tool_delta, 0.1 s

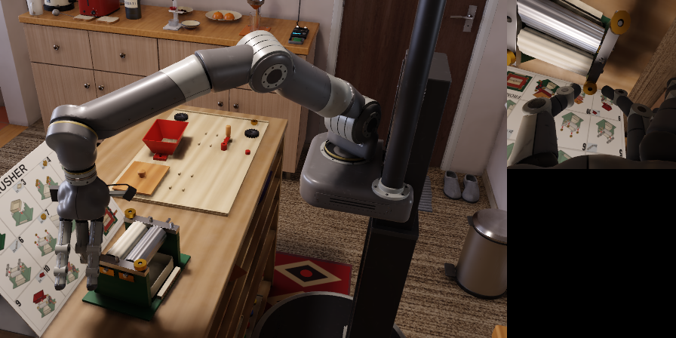R -316 727 824, 0 100 0, 2 0 -100, 37, tips 0 -31 176, 30 125 156, 0 29 178, -30 125 157. Base. Camera 877, 2 53 85, 100 -4 0

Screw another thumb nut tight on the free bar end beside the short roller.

R501499503500500454499t500500500i500500499m500500500r500500500 B500500500
